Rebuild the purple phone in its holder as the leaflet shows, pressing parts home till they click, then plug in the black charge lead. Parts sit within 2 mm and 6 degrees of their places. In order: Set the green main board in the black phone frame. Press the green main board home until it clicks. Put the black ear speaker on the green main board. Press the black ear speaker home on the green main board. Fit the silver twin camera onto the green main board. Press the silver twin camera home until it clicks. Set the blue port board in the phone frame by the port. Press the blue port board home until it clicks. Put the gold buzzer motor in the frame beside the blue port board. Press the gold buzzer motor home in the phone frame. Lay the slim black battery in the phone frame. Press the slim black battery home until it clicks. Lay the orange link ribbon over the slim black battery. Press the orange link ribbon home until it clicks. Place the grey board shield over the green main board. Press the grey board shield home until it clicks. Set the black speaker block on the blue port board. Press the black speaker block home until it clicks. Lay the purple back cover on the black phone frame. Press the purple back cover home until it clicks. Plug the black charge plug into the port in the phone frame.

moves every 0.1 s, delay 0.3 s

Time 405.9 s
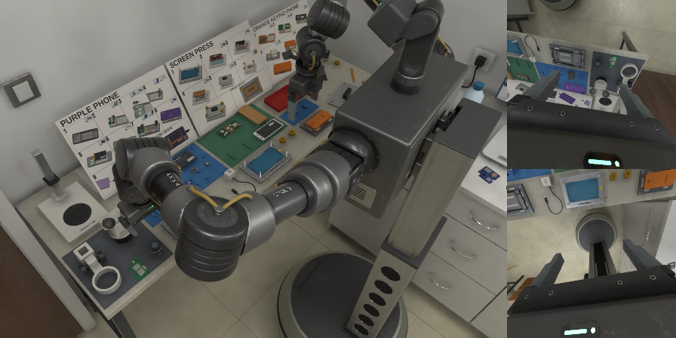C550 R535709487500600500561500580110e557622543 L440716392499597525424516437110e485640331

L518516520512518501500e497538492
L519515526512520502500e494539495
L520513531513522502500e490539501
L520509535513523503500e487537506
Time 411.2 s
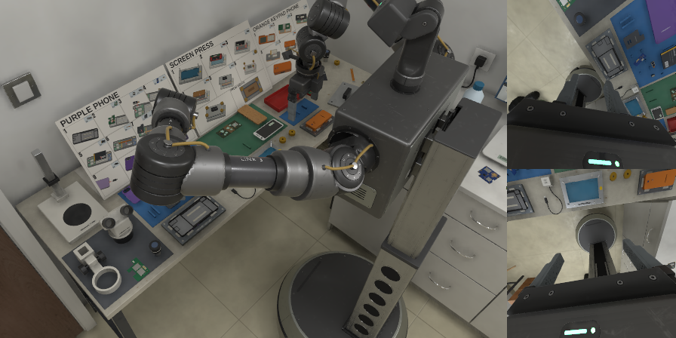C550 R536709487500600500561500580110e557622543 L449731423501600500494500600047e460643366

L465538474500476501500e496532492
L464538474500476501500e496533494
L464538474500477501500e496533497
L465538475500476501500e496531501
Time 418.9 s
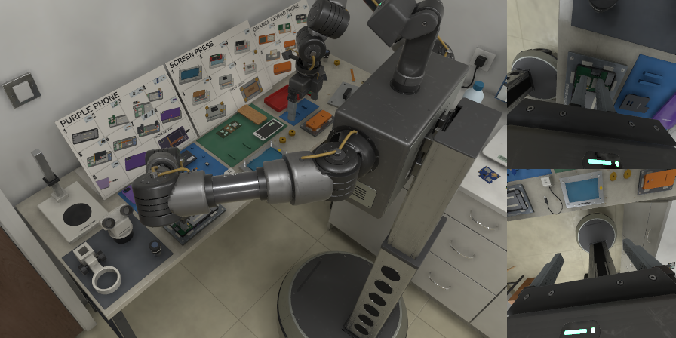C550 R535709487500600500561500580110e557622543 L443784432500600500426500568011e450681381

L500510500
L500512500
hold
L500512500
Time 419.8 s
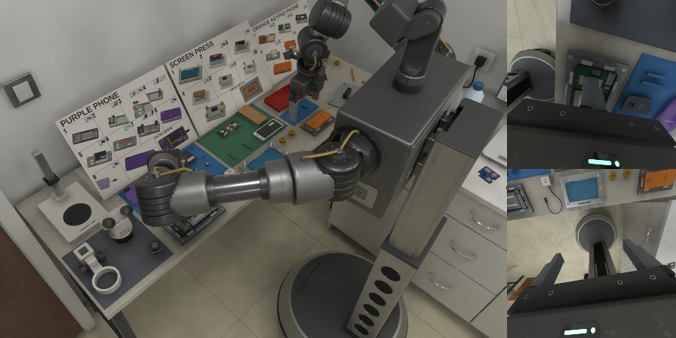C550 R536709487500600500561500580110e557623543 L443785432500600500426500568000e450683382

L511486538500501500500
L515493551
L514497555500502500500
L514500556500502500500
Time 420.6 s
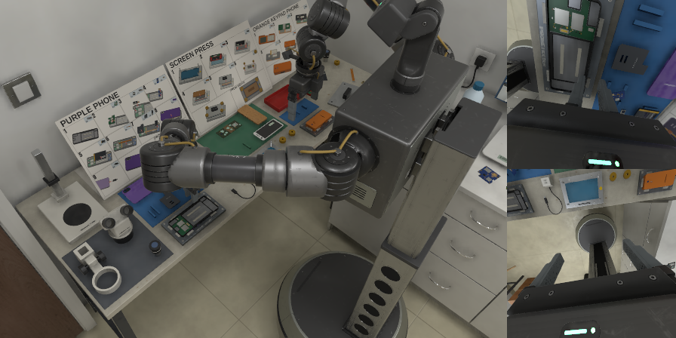C550 R536709487500600500561500580110e557622543 L448780456500600500428500569024e449681403

L515500555500502500500
L514501554
L513501552
L511502543501501501500
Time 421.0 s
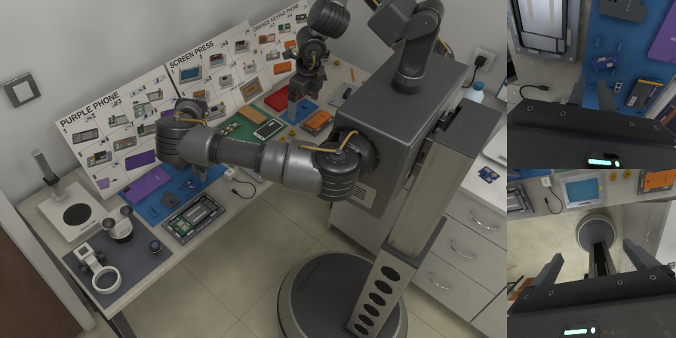C550 R536709487500600500561500580110e557622543 L453780478501600500429501571024e453681425

L508503531
L505503516
hold
L499500500
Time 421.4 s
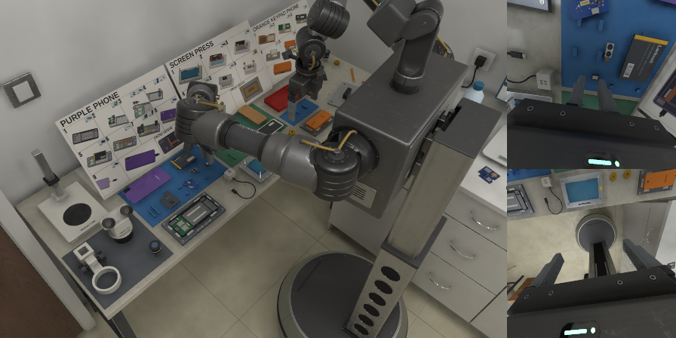C550 R535709487500600500561500580110e557623543 L458780499500600500431501572024e462684444

hold
L500500500500501500500
hold
hold
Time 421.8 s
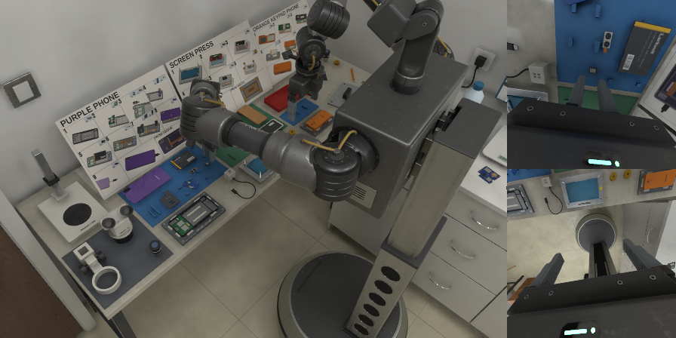C550 R535709487500600500561500580110e557623543 L459781503500600500431500572024e465685448

L497507497500496500500
L495514494500493500500
L495516494
L498511498500498500500
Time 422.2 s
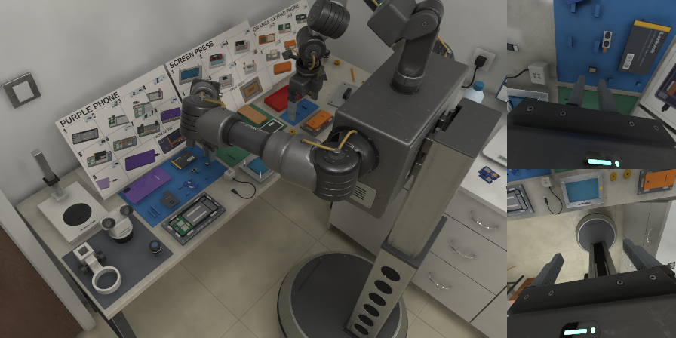C550 R536709487500600500561500580110e557623543 L459781503500600500431500573024e465685449

L500506500
hold
hold
L500500499500500500484
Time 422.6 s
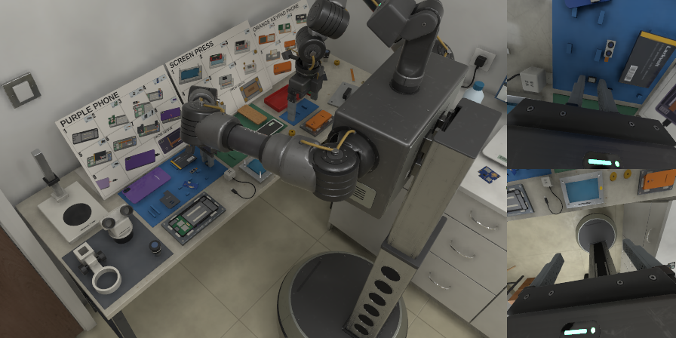C550 R535709487500600500561500580110e557623543 L457787501500600500427500568024e465689448

hold
hold
hold
hold
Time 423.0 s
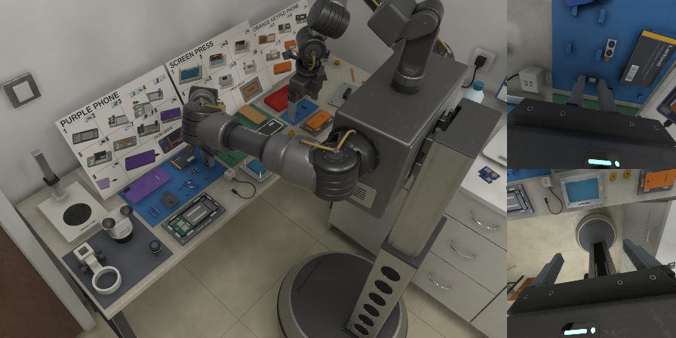C550 R535709487500600500561500580110e557623543 L457787501500600500427500568024e465689448

hold
L500499500
L500494500
L500489500
L500485500
L501485500
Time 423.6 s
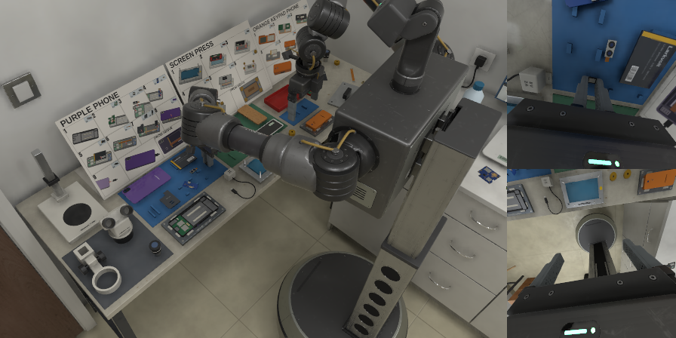C550 R535709487500600500561500580110e557623543 L457787501500600500427500568014e465689448

L501490500
hold
hold
hold
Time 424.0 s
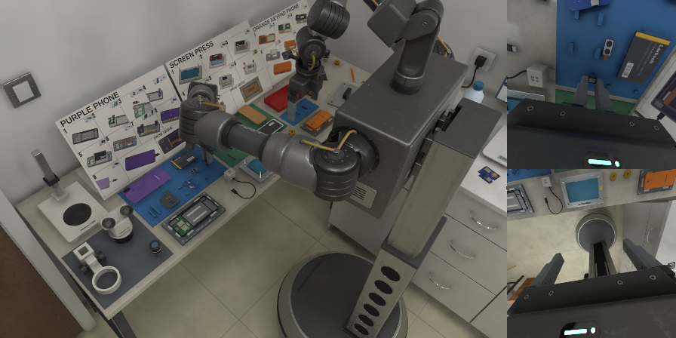C550 R535709487500600500561500580110e557623543 L457782501500600500427500568014e464686447

L497498490
L494496477e486493478
L489496462e479490463
L487499453
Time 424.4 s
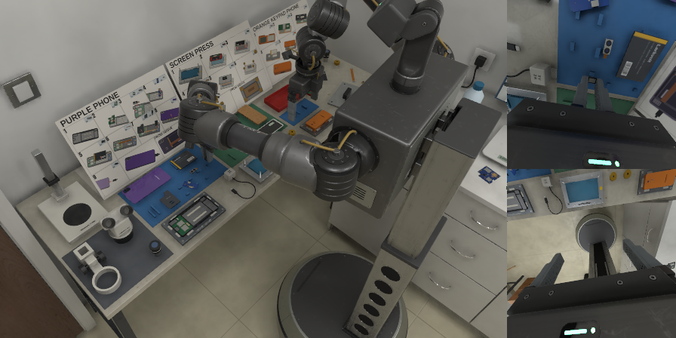C550 R535709487500600500561500580110e557623543 L457781501500600500427500568014e464685447

L485500449
L485500448
L486500449
L486500448
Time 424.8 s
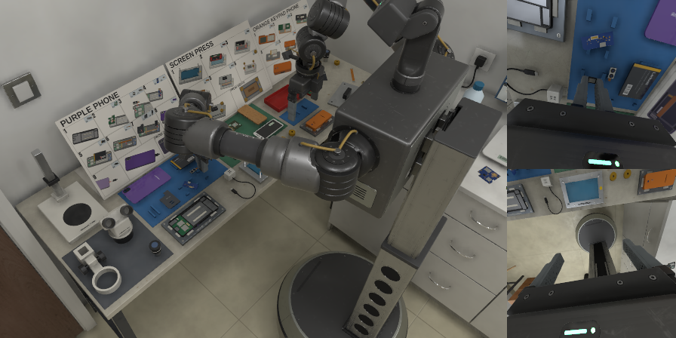C550 R536709487500600500561500580110e557622543 L454780488500600500427500568014e457683434

L485499448
L485500447e492495452
L486500448e495495453
L486500448e498495451
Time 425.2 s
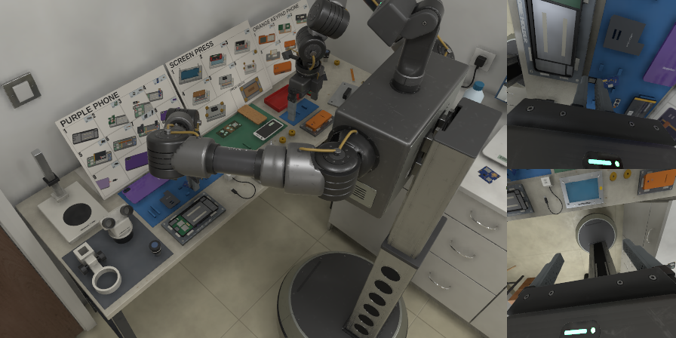C550 R535709487500600500561500580110e557622543 L449780467500600500427500568014e450682414

L485499449e500496453
L486502451e503496455
L490506463
L494511477
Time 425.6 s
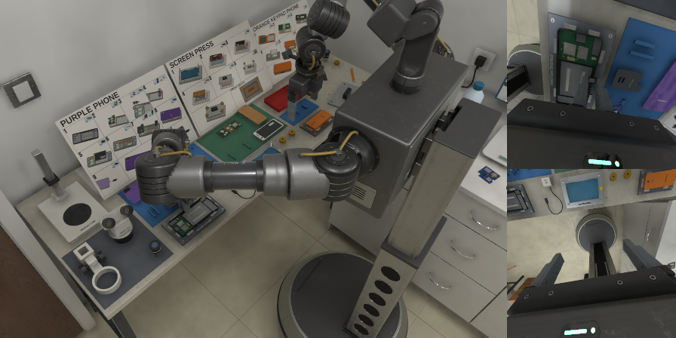C550 R535709487500600500561500580110e557622543 L443780444500600500427500568014e449680394

L498509491
hold
hold
hold
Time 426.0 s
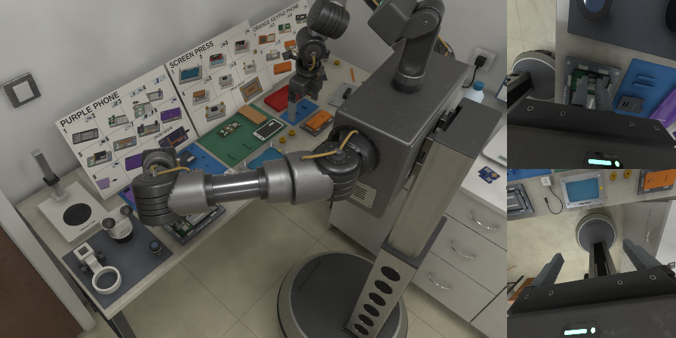C550 R535709487500600500561500580110e557622543 L440782431500600500427500568014e450680381

hold
L500504500
L500507501500499500500
L500506501
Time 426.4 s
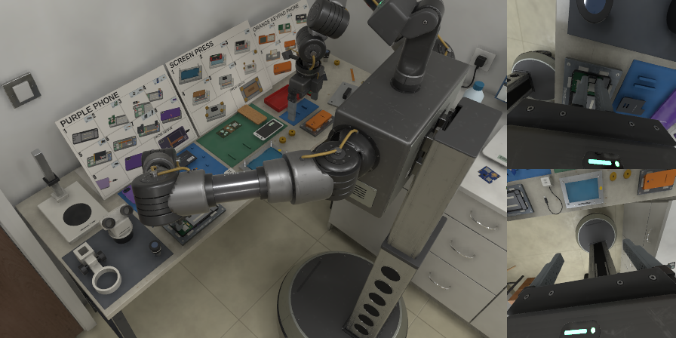C550 R536709487500600500561500580110e557622543 L440783430500600500427500568014e450680380

L500502501501500500510
L500500500501500500506
L500500499500500500500
hold
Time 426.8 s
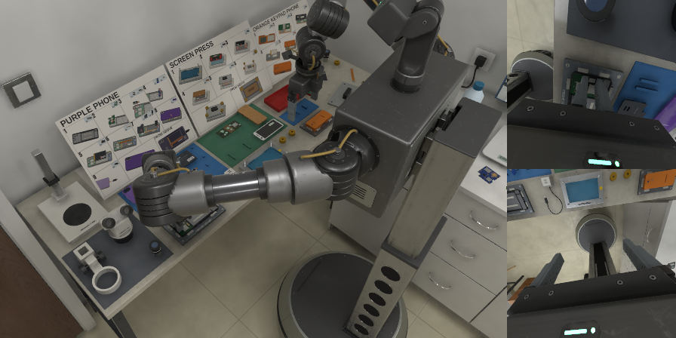C550 R535709487500600500561500580110e557622543 L440785430500600500426500568014e450681381

L500499500
L500495501
L500492500
L500493500
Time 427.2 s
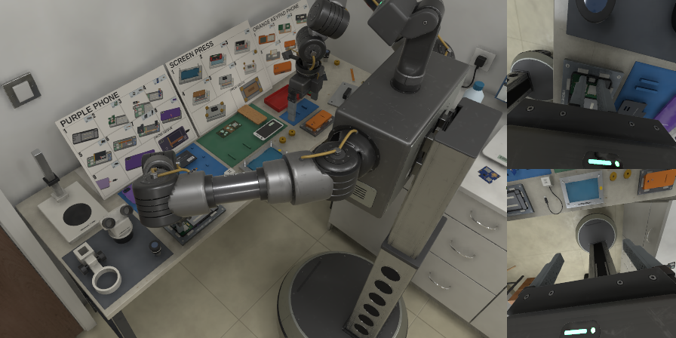C550 R535709487500600500561500580110e557622543 L439785430500600500426500568020e450682381

hold
hold
hold
L501502500500500500480
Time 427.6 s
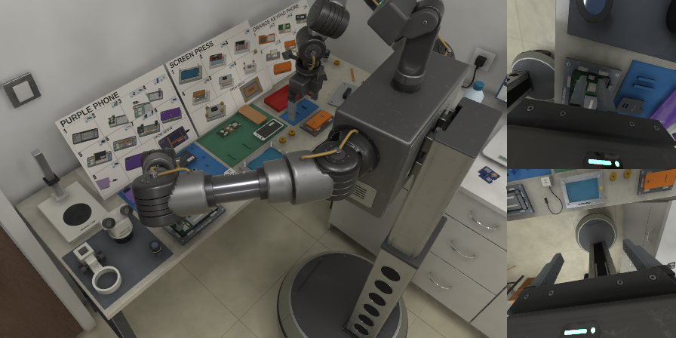C550 R535709487500600500561500580110e557622543 L439783430500600500426500568020e450680380

L501503500
L501505501
L501505501
L500506501
L500506500
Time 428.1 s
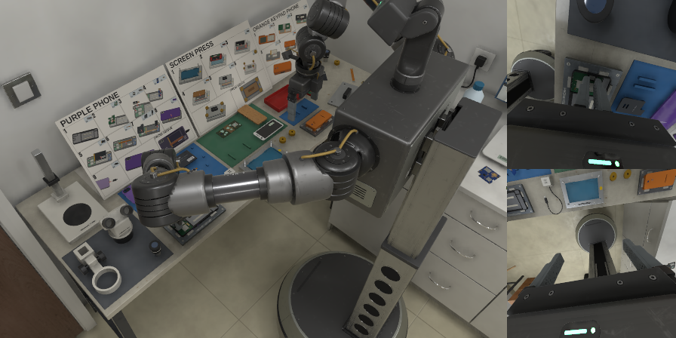C550 R535709487500600500561500580110e557622543 L440784430500600500426500568002e450681380

L500507500
L500509500
L500510500
hold
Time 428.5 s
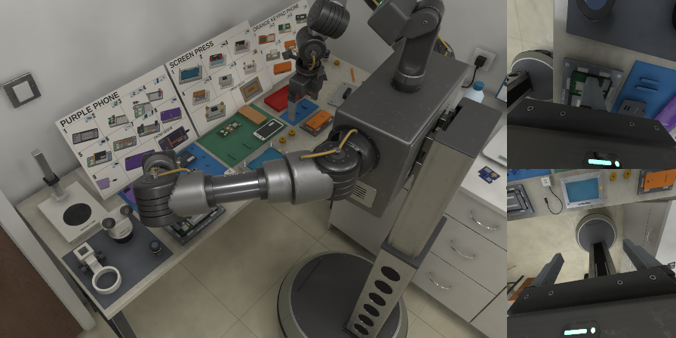C550 R536709487500600500561500580110e557622543 L440785431500600500426500568000e450682381

hold
L500496500
L501484504500500500521
L503482524
L507488544500499500500
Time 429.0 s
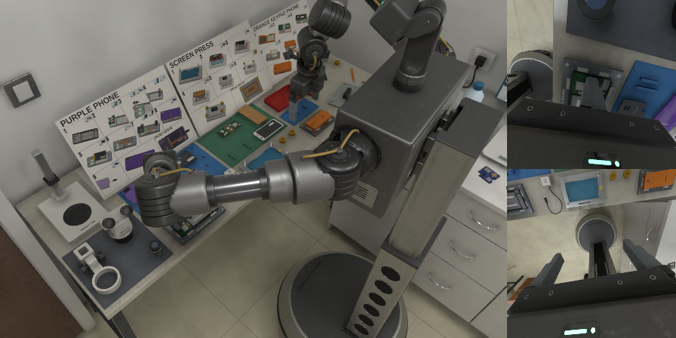C550 R536709487500600500561500580110e557622543 L440785431500600500426500568000e450682381

L509496557e497498555
L508499560e500501558
L507500559500499500500e504502555
L508500558500498500500
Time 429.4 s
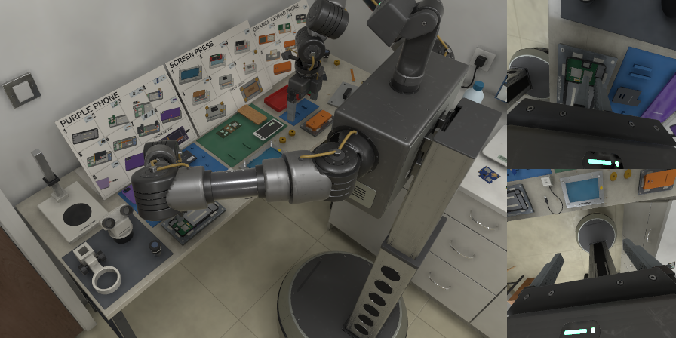C550 R535709487500600500561500580110e557622543 L440780439500600500426499567018e449680387

L508500557
L509500558500499500500
L508499559
L507500556500499500500
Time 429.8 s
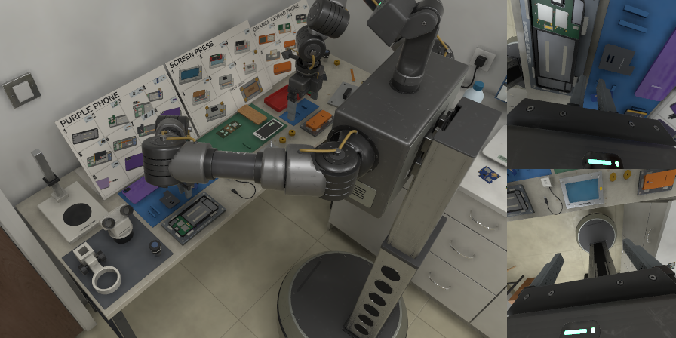C550 R535709487500600500561500580110e557622543 L443780460500600500425500566021e450681410

L506501547
L505502533501499501500
L503502518
hold
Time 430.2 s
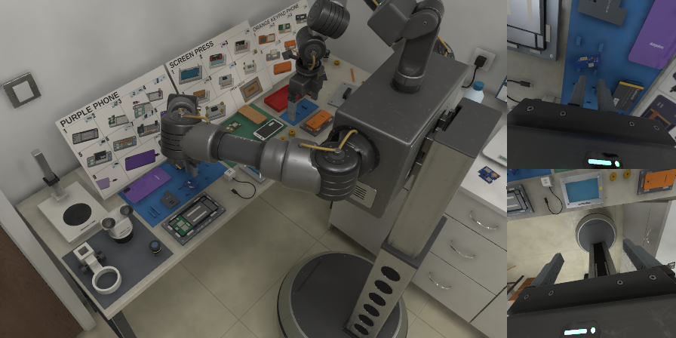C550 R535709487500600500561500580110e557622543 L445780486501600499424501565021e456683433

hold
hold
hold
L495505495496499503500
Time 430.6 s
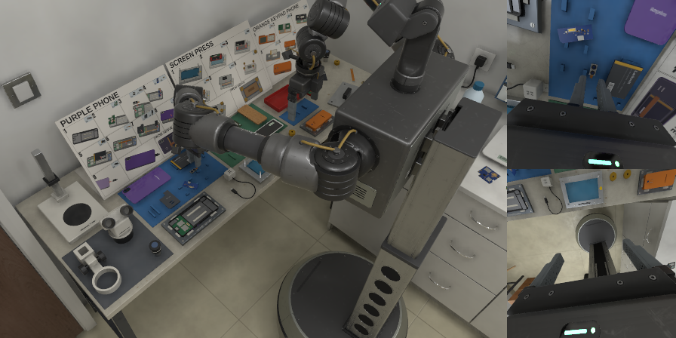C550 R536709487500600500561500580110e557622543 L447781495500600500424500564021e461685442

L490510490492499506500
L490515488492499507500
L492514492494500506500
L496513495
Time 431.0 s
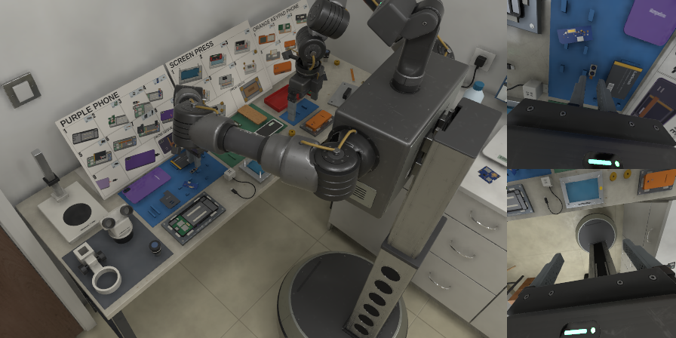C550 R535709487500600500561500580110e557622543 L446781494499600499423500564021e461685442

L499509498
hold
hold
hold
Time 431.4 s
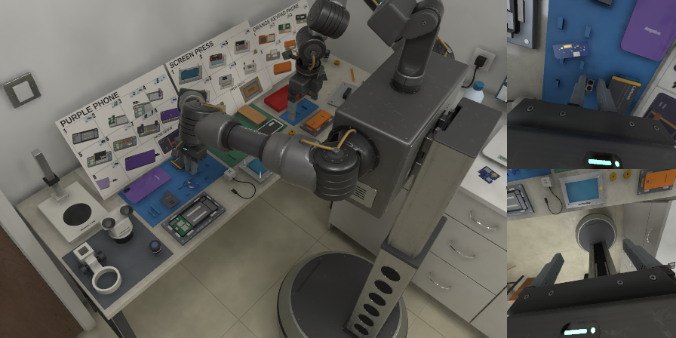C550 R535709487500600500561500580110e557622543 L443787491491599490423500564021e465689447

L500500500500500500485
hold
hold
hold
hold
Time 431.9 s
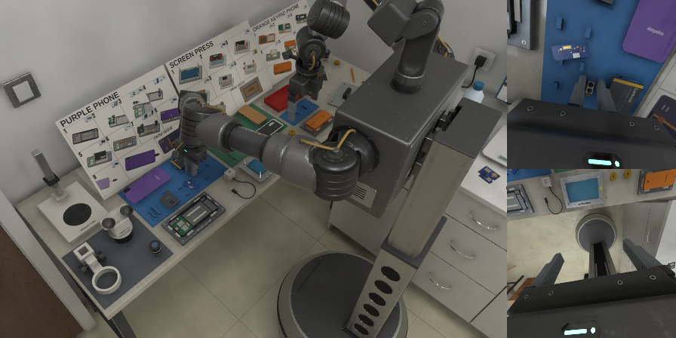C550 R535709487500600500561500580110e557622543 L443788491491599490423500564021e465690447

hold
L500497500
L500492500
L500487500
L500485500
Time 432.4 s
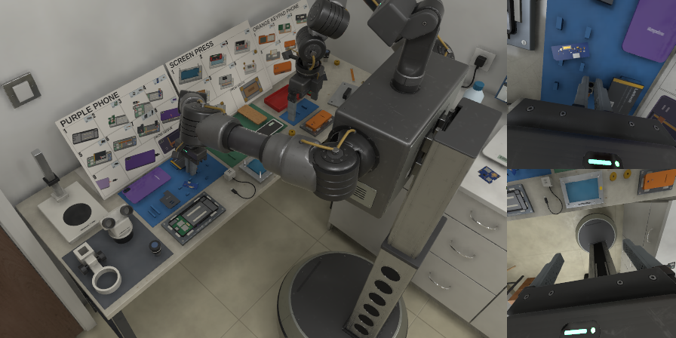C550 R535709487500600500561500580110e557622543 L443788491491599490423500564012e465690447

L500487500
L501493500
hold
hold
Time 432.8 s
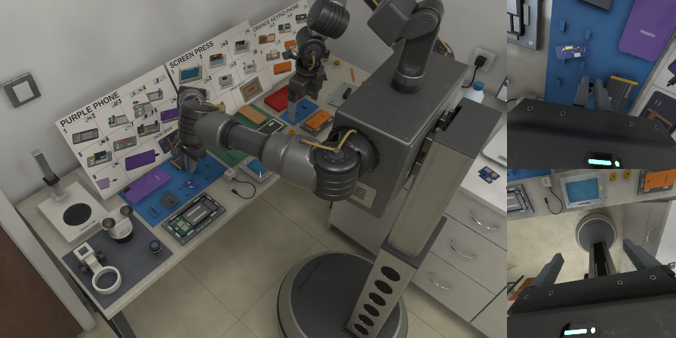C550 R535709487500600500561500580110e557622543 L443783491491599490423500564012e464687446

hold
L498494490e493490490
L496490478
L492491461500501500500
L490496449
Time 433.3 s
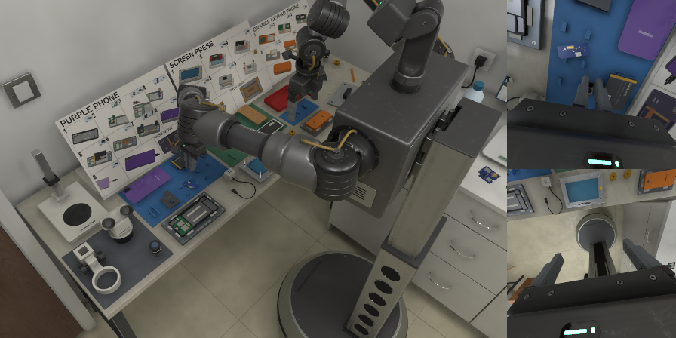C550 R535709487500600500561500580110e557622543 L443782491491599490423500564012e463686446

L488500441500501499500
L488501440500502499500
L488500440
L489499442500502500500e488491446
